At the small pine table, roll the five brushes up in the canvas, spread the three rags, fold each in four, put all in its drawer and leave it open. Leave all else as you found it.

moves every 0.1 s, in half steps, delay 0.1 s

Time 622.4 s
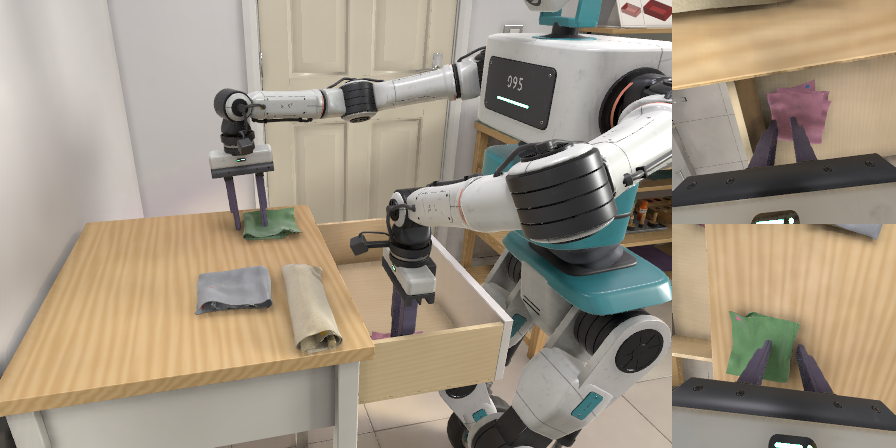C524 R452612499507600502402507480047e511549536 L528637428499600503478497598024e553539362

R500506500 L500472523497500498500e482484522
R500504500e503508499 L499474525e481482524
L499478525498500499500
R500502500500500500496 L499480521498500499500
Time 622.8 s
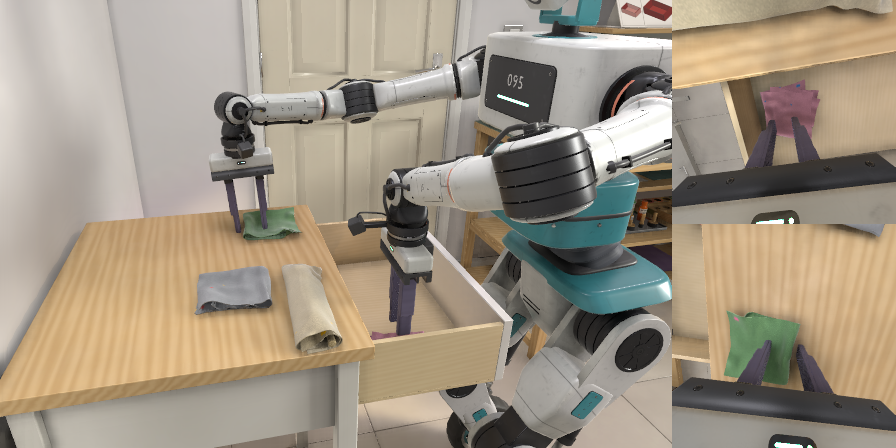C524 R452613499507600502402507480047e511550536 L528631433500600501478499598029e549536366

L498484515
L498490511
hold
hold
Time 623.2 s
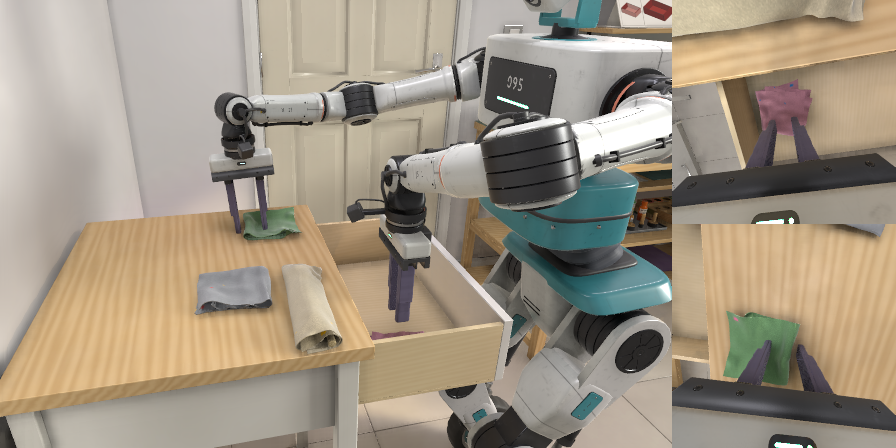C524 R452614499507600502402507480047e511551536 L527627437500600500478500598028e547534369

R500500500500500500496 L500500500500500500504
hold
R500500500500500500496
hold
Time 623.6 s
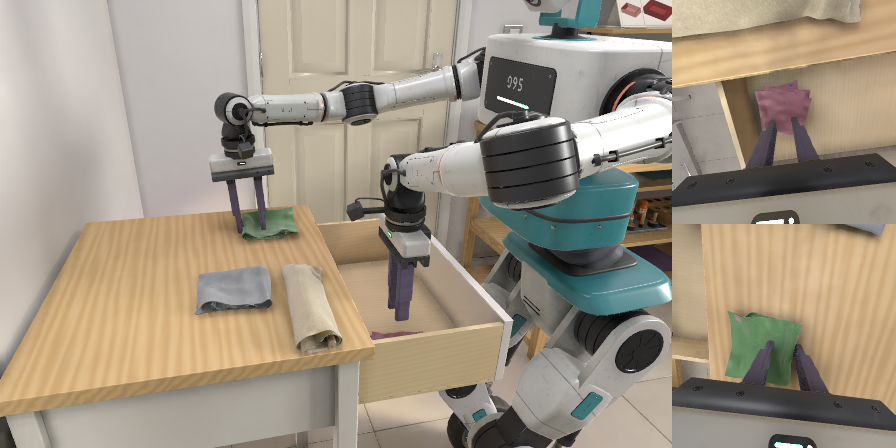C524 R452614499507600502402507480039e511551536 L527627437500600500478500598029e547534369

R502502501500500500496 L500500500500500500497
hold
R502500501500500500496
R504500500
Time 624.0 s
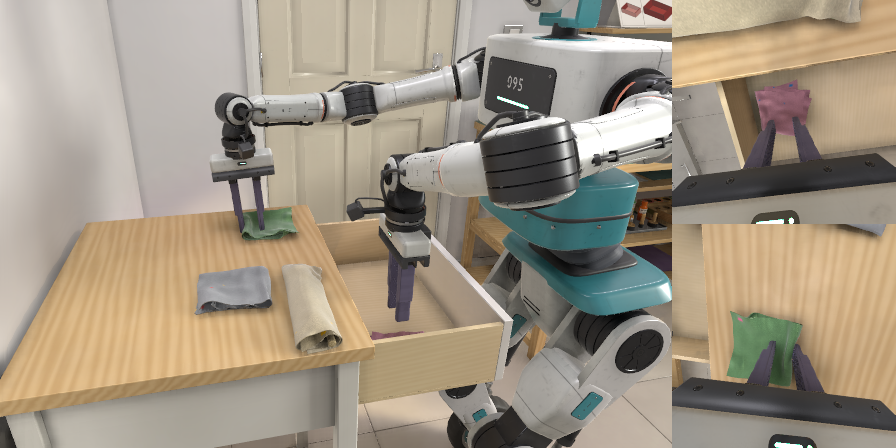C524 R452614499507600502402507480031e511551536 L527627437500600500478500598032e547534369

R504502500500500500496
hold
R500502500500500500496
R502502501
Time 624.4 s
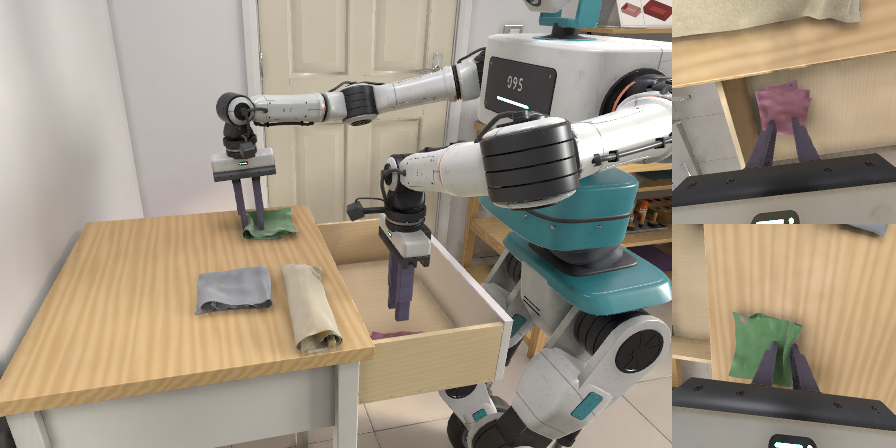C524 R453614499507600502402507480023e512551537 L527627437500600500478500598029e547534369

R502502501500500500496
R503502499
R503502499500500500496
hold
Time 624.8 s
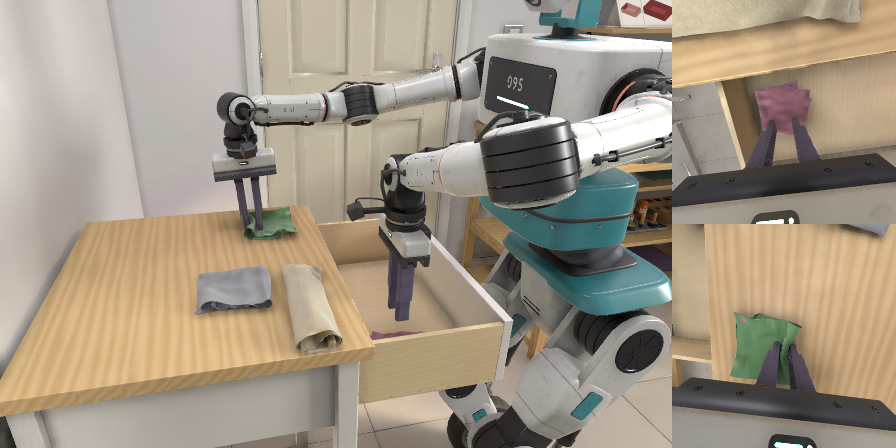C524 R453614499507600502402507480016e512552538 L527627437500600500478500598029e547534369

R503502502500500500497
hold
R502502501500500500497
R502502501
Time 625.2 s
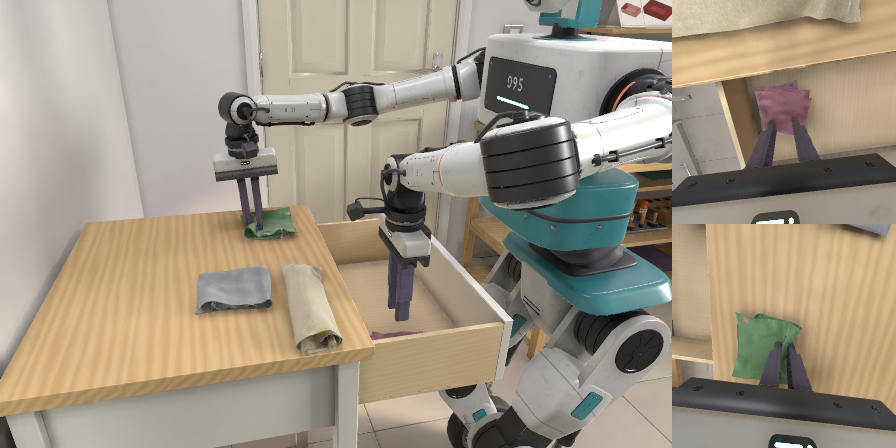C524 R454614499507600502402507480011e512552539 L527627437500600500478500598029e547534369

hold
hold
hold
hold
R503498499 L501490498500502500505
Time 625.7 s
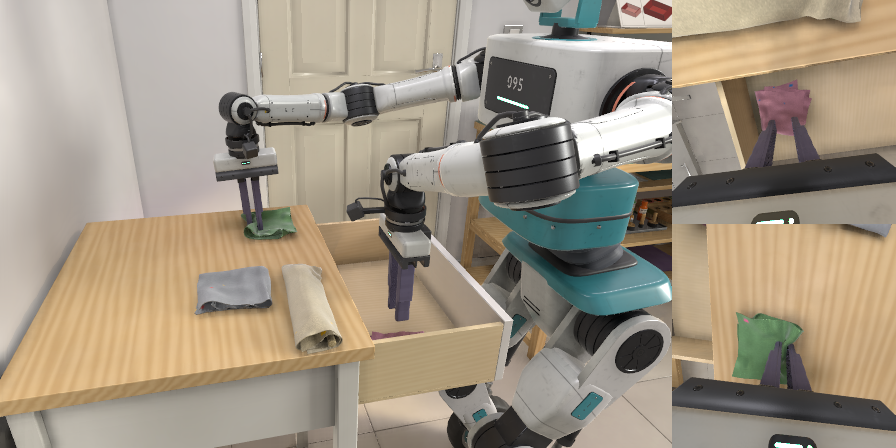C524 R454614499507600502402507480010e512552539 L527627437500600500478500598029e547534369

R503490499 L500476496500504500504
R502480501 L496460491500504500500
R502472501 L496446488498506499500
R504468500 L496436488500508500503
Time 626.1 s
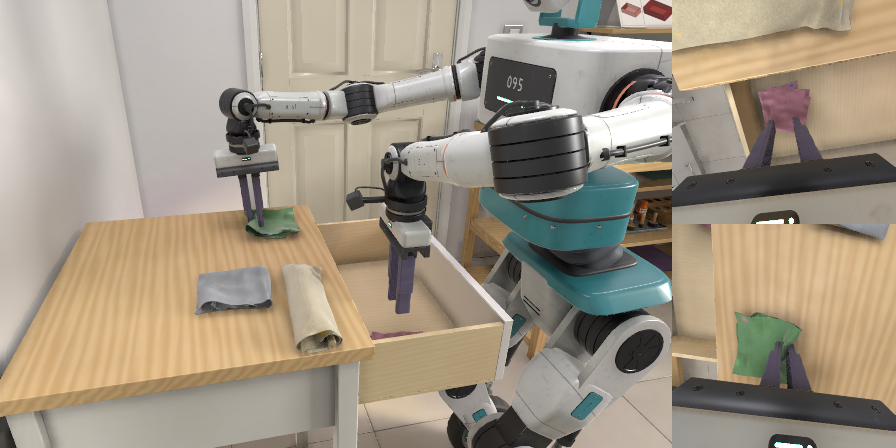C524 R454611499507600502402507480010e512551540 L527620435500600500481500598033e548531367

R507468500 L495432485500510500506e515460483
R509468501 L493436484500510500500e514460488
R506470501 L492446486498510499509
R507470504499500502500 L491458488498512499500
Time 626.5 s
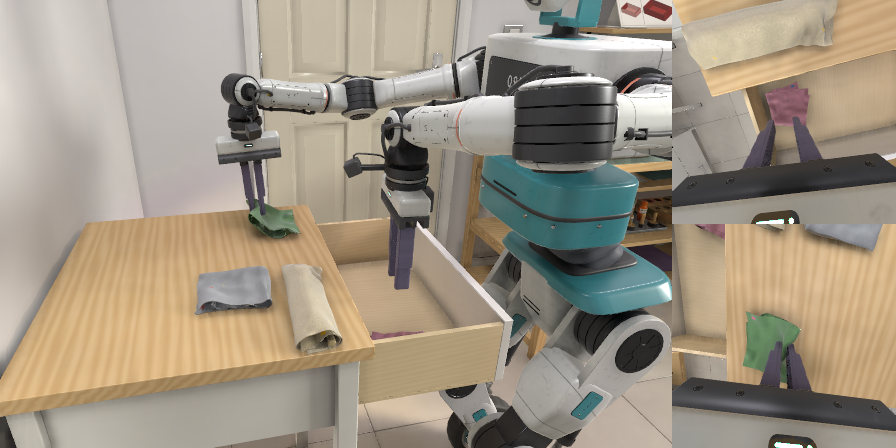C524 R456604499507600502402507480010e511549541 L526606432500600500488500599042e551523364

R510466503 L488468488500514500503
R515466502499500502500e502478524 L486476489500516500500
R515466502501500503500e503468530 L483480490500518500505
R516466505500500504500e503472530 L478482489500520500500
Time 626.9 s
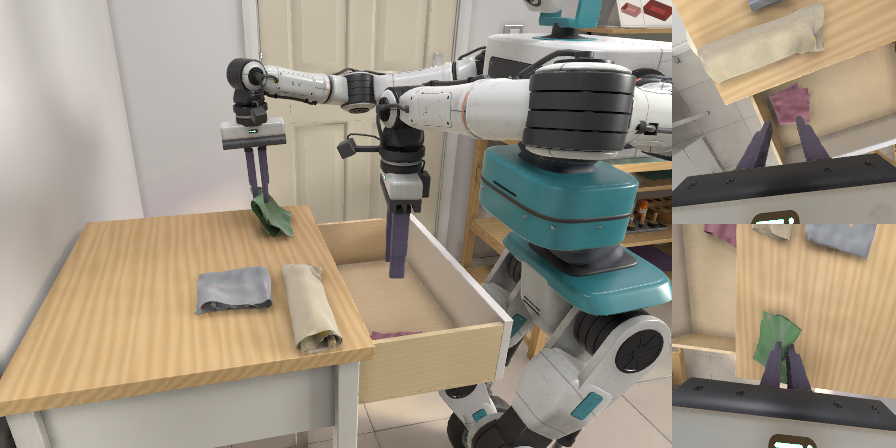C524 R458596500504600501402505480010e512546545 L523599430500600500499500600050e553520362

R517466503e505476526 L475482487500522500504
R519466504499500502500e505470526 L473482486500524500500
R519466504499500502500e507468527 L473484486500526500505
R521464504499502502500e504468521 L471484487500528500500
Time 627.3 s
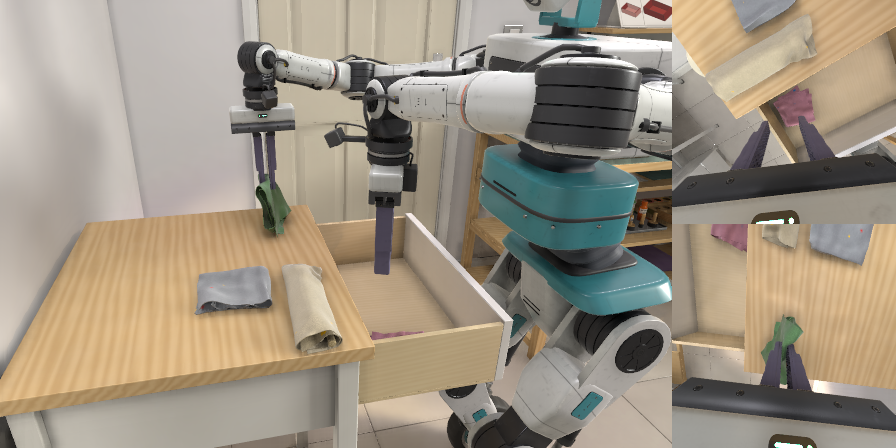C524 R462589501501600501402502480010e512539552 L517595427500600501517499599059e554519362

R524462503500506500500e507466523 L468486488499530502506
R527462502500508500500e505466522 L468488488499530502500
R527464502500510500500e508466521 L468488488498530499505e499496502
R528472503500512500500e512466523 L468490488500532500500
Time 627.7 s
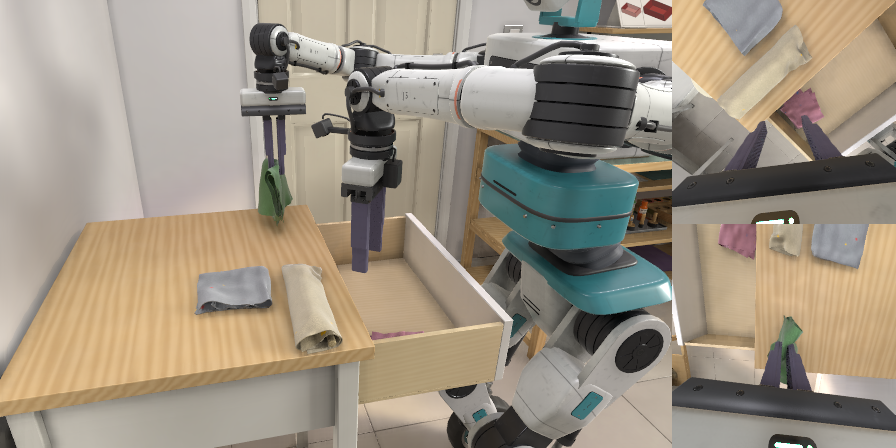C524 R467581501500600500401500484010e514532557 L511592424500600500536500593065e553518362

R529482501500514500500e511472521 L467490489499532502504
R532490501498516499500 L468492490499530502500
R533496499498518499500 L471494490500530500505
R534500497500520500500 L475496492500530500500
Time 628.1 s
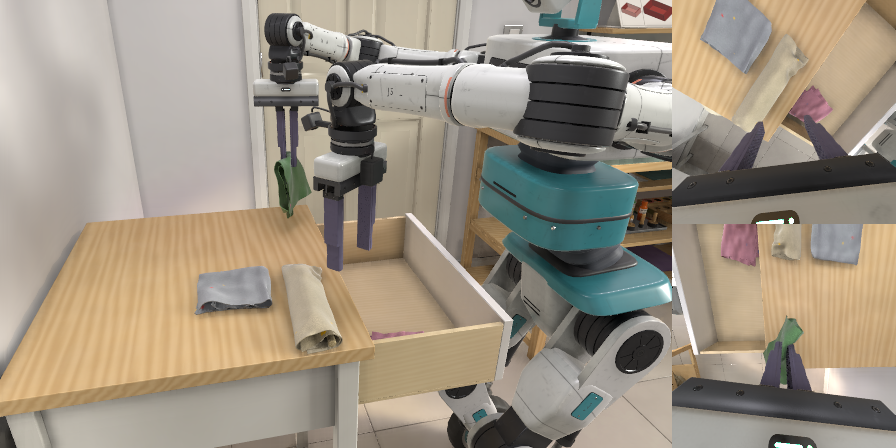C524 R474577502500600500400500496010e516526561 L504590422500600500560500580079e552519364

R537500497500524500500 L476498493499528502504
R538500495499528497500 L478500494499526502500
R539500493499530497500 L480500495500526500505
R542500493498534499500 L481504496500530500500
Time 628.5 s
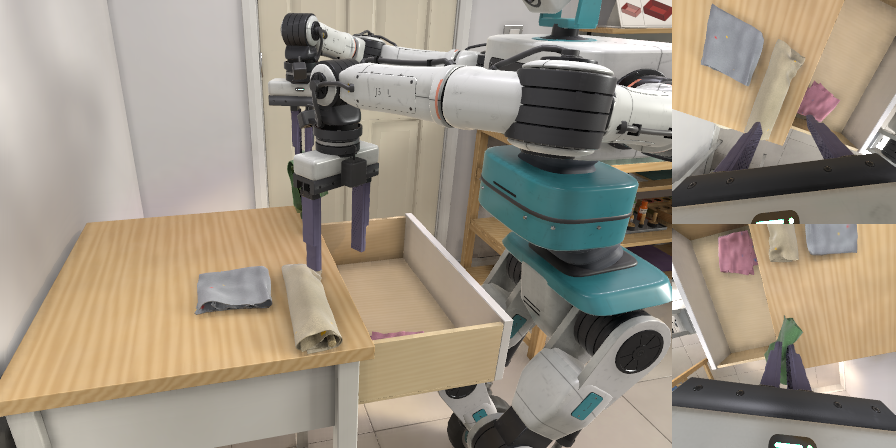C524 R482577501500600500401500513010e518527565 L499590420500600500574500567083e551520366

R542500493498536499500 L481506496500532500504
R541500490498536499497 L480506498499532502500
R541500490498538499500 L481508496499530502504e492502509
R541500490499538497500 L483510497500528500500e497500505
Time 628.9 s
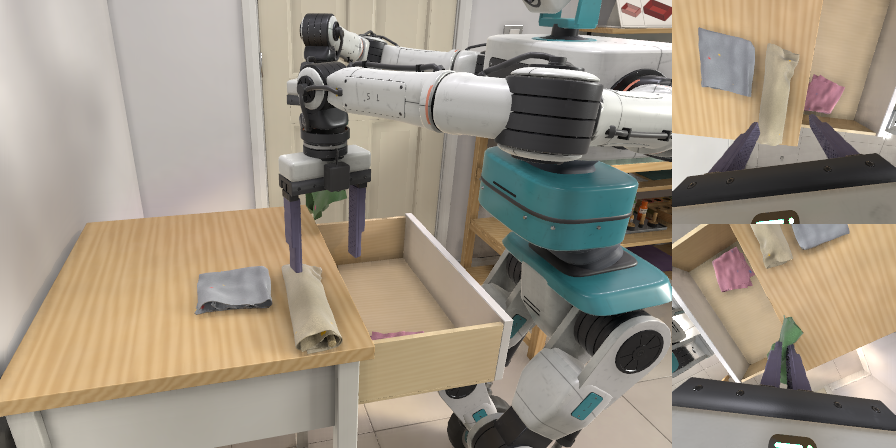C524 R492577499500600499409500542009e519527568 L494591419500600500589500545096e549521367

R541500490498538496500 L485510498500528500503
R538500488497538498500 L486508496500524500500
R535500488498536499500 L489506495500518500500
R534498490499534497500 L492504498499512502500
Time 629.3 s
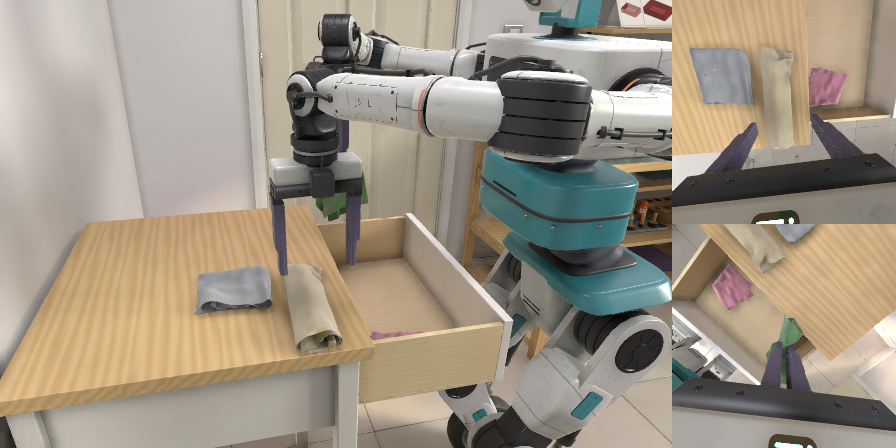C524 R500577497500600497423502564008e520527569 L491593419501600500596499528099e548522369

R532500489498532496500 L497502501499508502500
R530500490497530498500 L500502500
R527500491499528497500
R524502491499526497500 L500500500
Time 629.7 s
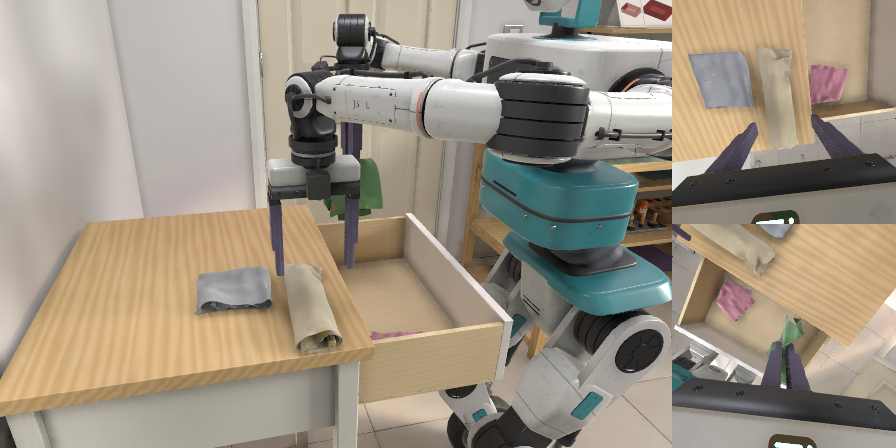C524 R507577495501600495443504582008e520526570 L490593418500600500598500522099e547523370

R521508492497524498500
R521514492497524498497
R521518492498524496500
R520522491498522496500
